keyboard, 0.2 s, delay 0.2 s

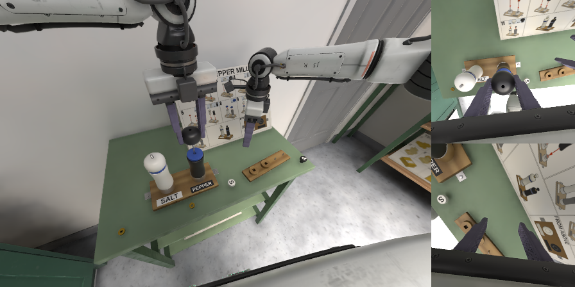R 122 383 404, 0 100 0, 23 0 97, 72. L -65 261 279, 0 100 0, 91 0 41, 48. Base. Camera 469, 0 72 69, 100 0 0

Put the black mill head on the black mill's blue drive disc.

L> d1 f3 s2 x6
